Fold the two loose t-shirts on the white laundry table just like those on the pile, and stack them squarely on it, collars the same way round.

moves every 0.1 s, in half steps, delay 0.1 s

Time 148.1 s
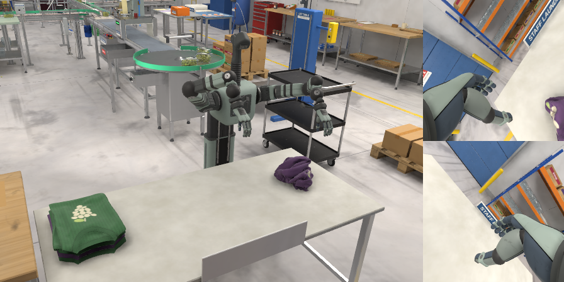C526 R546691665500600500547500412060t512503605i518576606m503575605r489576602e478655716 L650703698502600492469508595060t512497605i518425605m503425605r490424602e650673788

B526477502
B515487501
hold
hold
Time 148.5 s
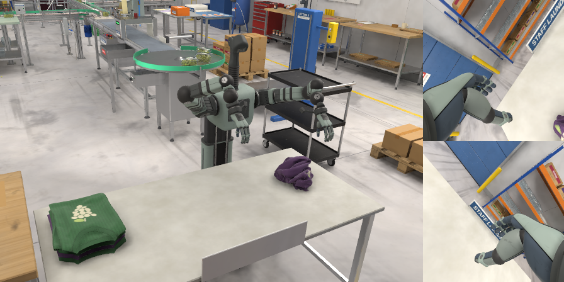C526 R543690650500600500548500412060t512503605i518576606m503575605r489576602e475654700 L647703684503600492468509594060t512497605i518425605m503425605r490424602e648672774

hold
hold
hold
hold
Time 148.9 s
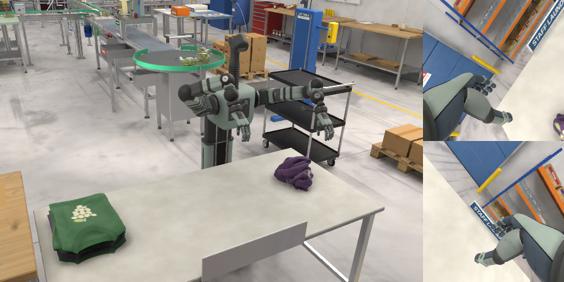C526 R544689652500600499548499412060t512503605i518576606m503575605r489576602e475654700 L647702686503600491468509594060t512497605i518425605m503425605r490424602e648672774

hold
hold
hold
hold
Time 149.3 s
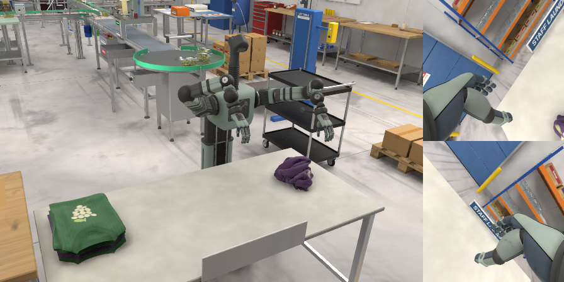C526 R543690651500600500548500412060t512503605i518576606m503575605r489576602e475654700 L647703685503600492469509595060t512497605i518425605m503425605r490424602e647672773

R511514507500494500500
R523530511500488500500e502502499
R536546516500480500500e502500499
R547556523500474500500e506500498
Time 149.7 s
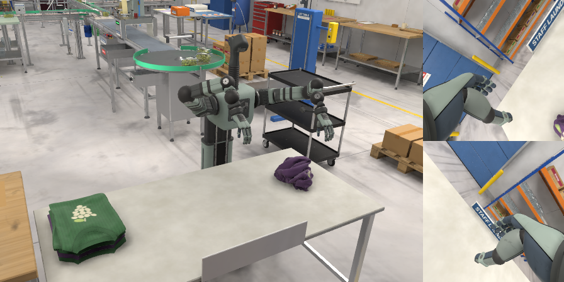C526 R546693652500600500551500414060t512503605i518576606m503575605r489576602e475655700 L647702685503600492468509594060t512497605i518425605m503425605r490424602e647673773

R552566525500472500500e512508491
R552566523500472500500
R553564523500470500500
R555562520500470500500
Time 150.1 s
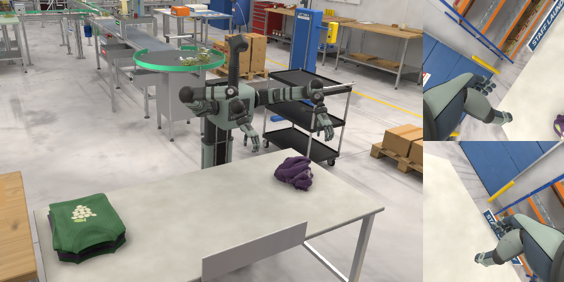C526 R556706657500600500567500426060t512503605i518576606m503575605r489576602e477656699 L647702685503600491468509594060t512497605i518425605m503425605r490424602e647673774

R555562520499470498500
R555560522501470497500
R555556520502468499500
R554554518500470500500
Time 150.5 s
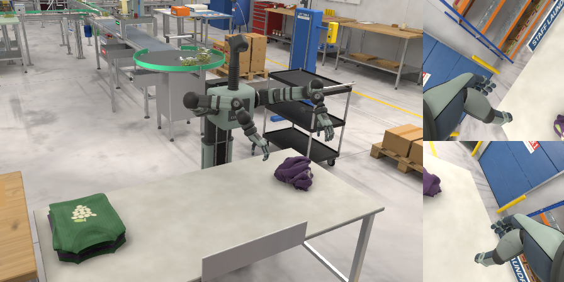C526 R568720661500600500582500442060t512503605i518576606m503575605r489576602e482662694 L647703685503600492468509594060t512497605i518425605m503425605r490424602e647672773

R556556519500474500500
R558556519499476498500
R562556517499478498500
R561554515500480500500
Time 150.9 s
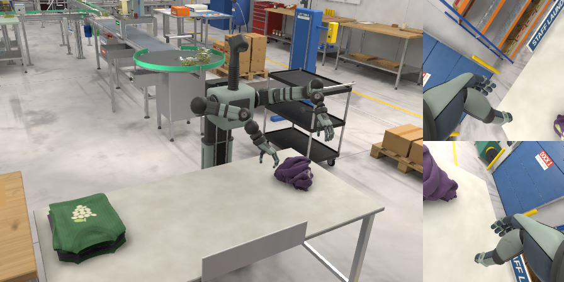C526 R580732664500600500592500460060t512503605i518576606m503575605r489576602e492667691 L647702685503600491468509594060t512497605i518425605m503425605r490424602e647672774

R564554517500480500500e567540492
R568554515500478500500
R569552513499478498500
R566548510499478498500
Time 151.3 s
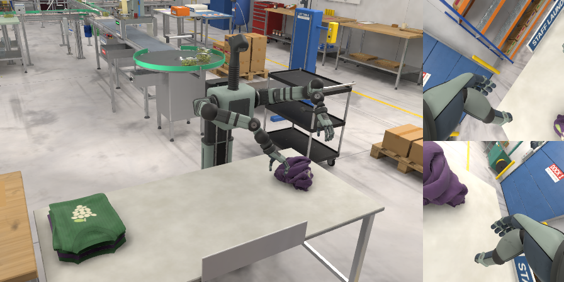C526 R594744667500600500597501475060t512503605i518576606m503575605r489576602e506674690 L647702685503600491468509594060t512497605i518425605m503425605r490424602e648672774

R554536507500482500500
R539526507500486500500
R518512504
R503502503499498498500
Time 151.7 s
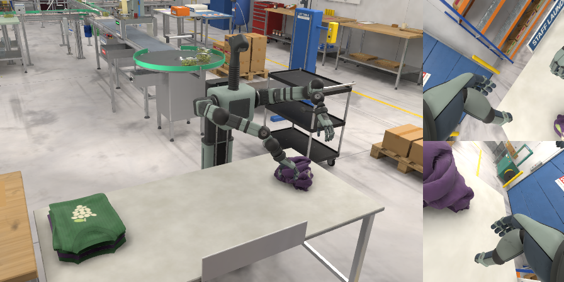C526 R607752669499600500599501488060t512503605i518576606m503575605r489576602e519680692 L647703685502600491468509594060t512497605i518425605m503425605r490424602e648672774

hold
R496498501
hold
hold
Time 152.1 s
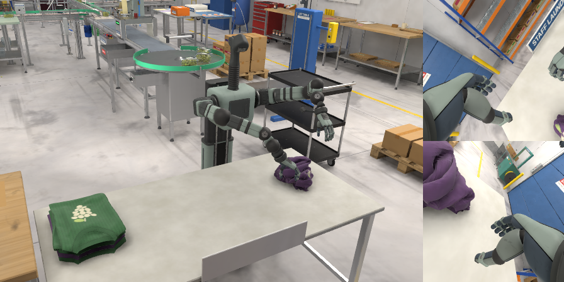C526 R607753669500600500599500489060t512503605i518576606m503575605r489576602e519681692 L647702685503600491468509594060t512497605i518425605m503425605r490424602e648672774

R497498499
R495498498
hold
hold
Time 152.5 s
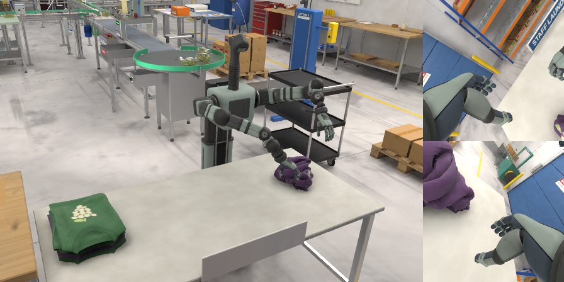C526 R607753668500600500599500489060t512503605i518576606m503575605r489576602e519681692 L647702685502600491468509594060t512497605i518425605m503425605r490424602e648672774

hold
R489498500 L493512503500504500500t500498500i500503500m500503500r500503500
R478494500499498496500 L484528504502510499500t500496500i500505500m500505500r500505500e505504509
R464492496500498494500 L476548505504518500500t500496500i500505500m500505500r500505500e509506512
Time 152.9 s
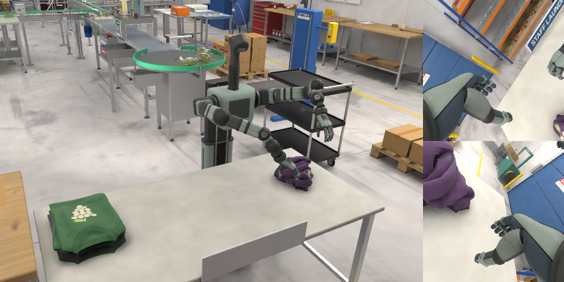C526 R606753668500600500599500489060t512503605i518576606m503575605r489576602e519681692 L647704685502600492470509595058t512496605i518426605m503426605r490426602e648673774

R456490495499498492500 L471558507504522500500t500496500i500505500m500505500r500505500e511514513
R451490495499498492500 L469566508504524500500t500496500e512532504
R454488496499496492500 L469568508504524500500t500500499i500501500m500501500e510538498
R456488495499496492500 L471566507505526502500t500493500i500504500m500502500
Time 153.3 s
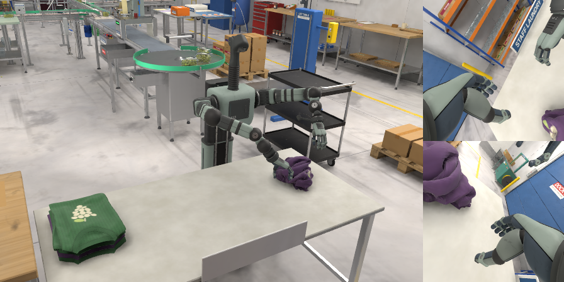C526 R597751667506600499599494491060t512503605i518576606m503575605r489576602e508680689 L641717686501600495486505599048t513492605i518431605m503431605r490431602e650676777

R454488496499496492500 L471568507505528502500t500499500i500501500m500501500
R452488497501496491500 L472566506504528500500t500496500i500502500
R452488497501496491500 L471566509506526500500t500501500i500499500
R452488499499496492500e446512499 L472566511504522500500
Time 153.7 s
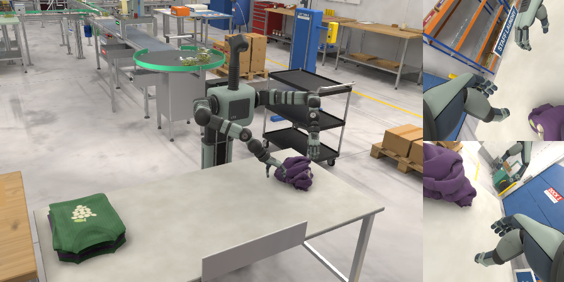C526 R588748665512599499599488494060t512503605i518576606m503575605r489576602e496679688 L635731687500600499506501600044t513489604i518433605m503432605r490431602e652683777

R452486499499496492500e445510501 L471566509501518502500t500501500
R452486499501496491500 L472568511500514500500
R452486499501494491500 L473566512500512500500
R451486501500494489500e476504505 L473566512500514500500e500542500
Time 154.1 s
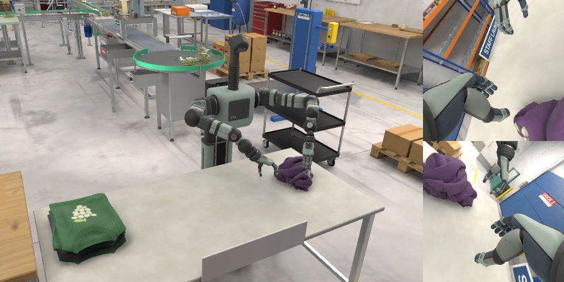C526 R579746665519598500598481497060t512503605i518576606m503575605r489576602e484681688 L629746689500600500518500598045t513489604i518432605m503432605r490431602e653690777

R453486500498494490500e450508510 L476564511498514501500
R460488502499496492500 L480554510498512501500
R471490502500496494500 L486538507500508500500
R486494503 L491520505
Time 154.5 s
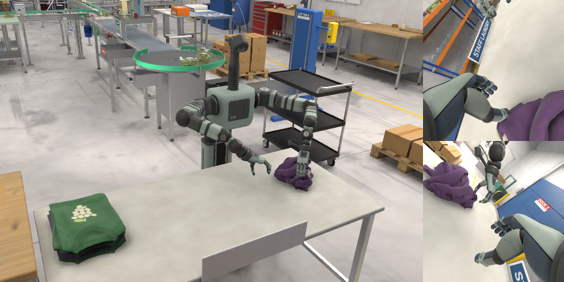C526 R570743664525597500597475501060t512503605i518576606m503575605r489576602e473682690 L625758691500600500527500596045t513489604i518432605m503432605r490431602e653698778

hold
hold
R499498503
R499498503
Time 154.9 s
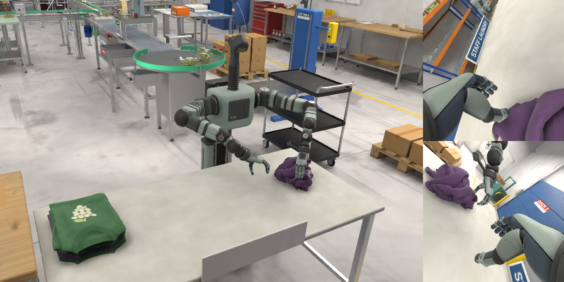C526 R569743665526597500597474502060t512503605i518576606m503575605r489576602e471682691 L624760691500600500528500596045t513489604i518432605m503432605r490431602e653699778

hold
hold
R501498502
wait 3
L499504496506500498500
L496512489511500496500
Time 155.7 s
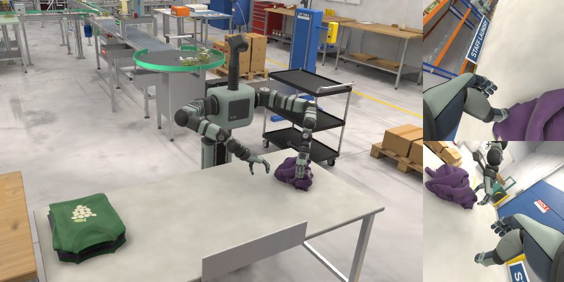C526 R569743664526597500597474501060t512503605i518576606m503575605r489576602e471682691 L624760691500600500528500596045t513489604i518432605m503432605r490431602e653699778

R499498503 L494522483519502495500
L493530481525500493500
L494530485529500491500
L497532493526500490500
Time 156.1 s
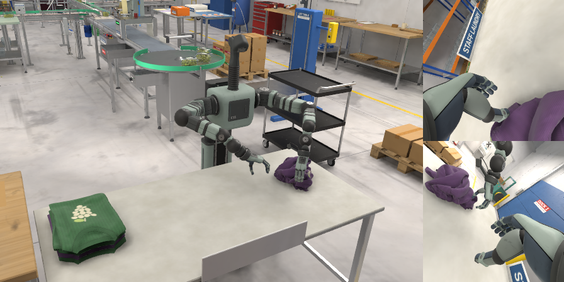C526 R569743665526597500597474502060t512503605i518576606m503575605r489576602e471682691 L624765688503599513528486595045t513489604i518432605m503432605r490431602e647697768

L500532500521500492500
L500532506515500494500
L502526512511500496500
L503520514507500497500
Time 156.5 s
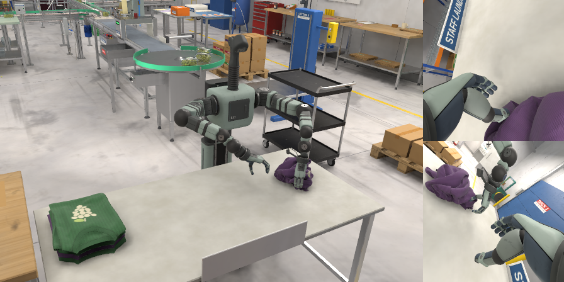C526 R569743664526597500597474501060t512503605i518576606m503575605r489576602e471682691 L623772687509595529527470591045t513489604i518432605m503432605r490431602e638697758

hold
hold
L501500502500500500500
hold
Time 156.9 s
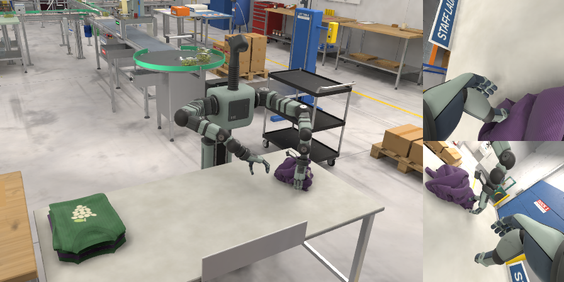C526 R569743665526597500597474502060t512503605i518576606m503575605r489576602e471682691 L624774689510594532526466590045t513489604i518432605m503432605r490431602e637698757

hold
L500498504
hold
Lt500496500i500504500m500504500r500503500
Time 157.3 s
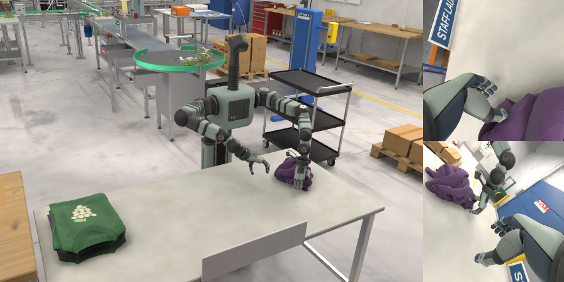C526 R569743665526597500597474501060t512503605i518576606m503575605r489576602e471682691 L624775689510594533527466590045t513489604i518432605m503432605r490431602e637698756

L501498504t500495500i500505500m500505500r500505500
L502498506t500495500i500505500m500505500r500505500
L500500506t500496500i500505500m500505500r500505500
L500500506t500496500i500505500m500505500r500505500
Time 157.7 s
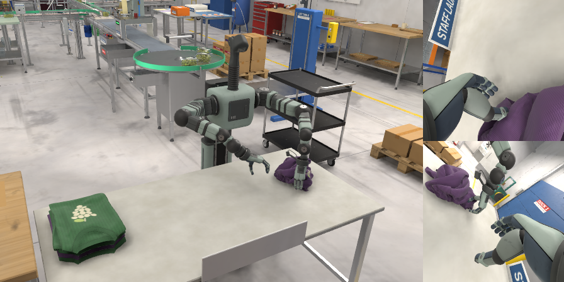C526 R569743665526597500597474501060t512503605i518576606m503575605r489576602e471682691 L624775689510594533526466590037t513486604i518437605m503437605r490436602e637698757

L500500506t500496500i500505500m500505500r500505500
L500500506t500496500i500505500m500505500r500505500
L500500506t500496500i500505500m500505500r500505500
L500498506t500496500i500505500m500505500r500505500
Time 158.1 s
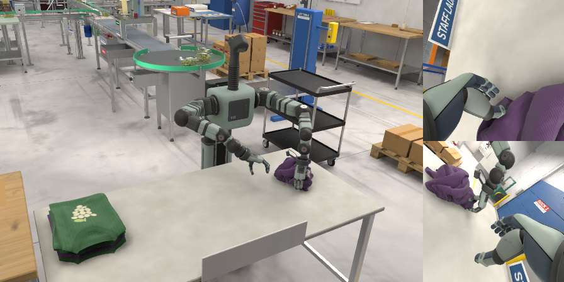C526 R569743665526597500597474502060t512503605i518576606m503575605r489576602e471682691 L624775690510594533526466590027t513481605i518442605m503442605r490441602e638698757

L500498506t500495500i500505500m500505500r500505500
L500500506t500495500i500505500m500505500r500505500
L500500506t500495500i500506500m500505500r500505500
L502500506t500495500i500506500m500505500r500505500
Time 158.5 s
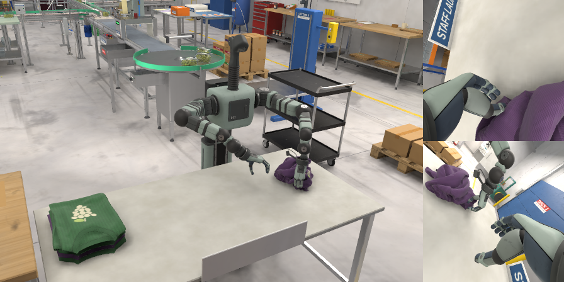C526 R569743665526597500597474501060t512503605i518576606m503575605r489576602e471682691 L624775690510594533526466590016t513477605i518448606m503448605r490447602e638698758

L502498506t500495500i500506500m500506500r500505500
L500500506t500495500i500506500m500506500r500505500
L500500506t500495500i500506499m500506500r500505500
L500500506t500495500i500507499m500506500r500505500
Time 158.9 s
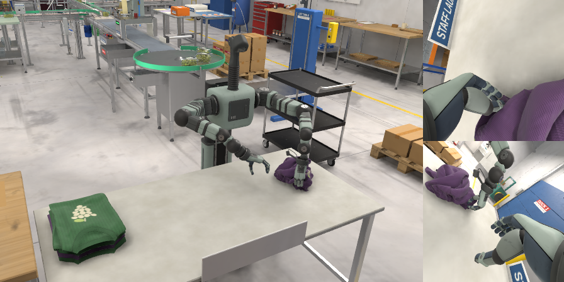C526 R569743665526597500597474501060t512503605i518576606m503575605r489576602e471682691 L624775691510594533526466590004t513471605i518455606m503455606r490453602e639698758

Lt500495500m500506500r500505500
Lt500494500r500506500
Lt500493499
Lt500491499m500501499
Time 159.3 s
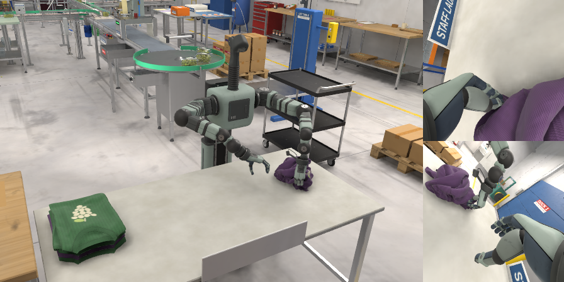C526 R569743665526597500597474501060t512503605i518576606m503575605r489576602e471682691 L625775691510594533526466590000t513468606i518460605m503461606r489459603e639698759

Lt501490497i499505498m500502498
Lt502478491i498511495m501506496
Lt504467484i497518491m501509495
Lt505466482i496519490m501509495
